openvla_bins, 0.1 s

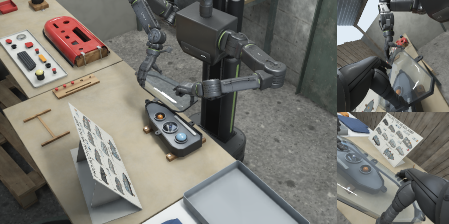R -76 -148 1885, 20 81 56, -70 51 -50, 81, tips 12 -21 98, 17 97 100, 2 95 104, -12 91 102, -23 88 85. L 61 -70 1769, -27 54 80, 74 65 -19, 63, tips 12 13 102, 13 -87 104, 5 -37 62, -8 -33 56, -18 -32 50. Base. Camera 1311, -3 -74 -67

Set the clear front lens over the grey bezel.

128 128 128 128 128 128 254 128 128 128 128 128 128 128 128 128 128 128 128 128 128 128 128 128 128 128 128 128 153 128 128 128 128 128 128 128 128 128 128 128 128 128 128 128 134 149 123
